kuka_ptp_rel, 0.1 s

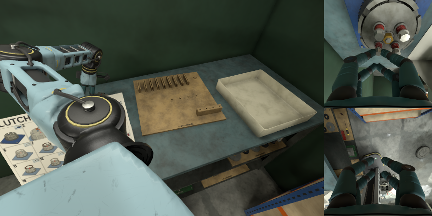R joints 95 64 -84 113 -84 98 -23, 434 -258 274, 0 0 -100, -30 -96 0, 15, tips 19 -16 131, 19 15 131, -19 16 131, -19 -16 131. L joints 81 118 -107 76 -99 80 -142, 63 731 120, -38 9 -92, -22 -97 0, 6, tips 19 12 130, 19 -10 131, -19 -8 129, -19 2 128. Torso joints 743. Base. Head 58 49. Camera 93 69 640, 34 56 -75, 85 -52 0

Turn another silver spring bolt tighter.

L: PTP_REL {A1 0.44, A2 0.06, A3 -0.14, A4 0.01, A5 -0.27, A6 0.20, A7 -0.02}
L: GRIP(0.0)
L: SET_thumb({thumb_x 0.5, thumb_y 0.2, thumb_z 1.2})
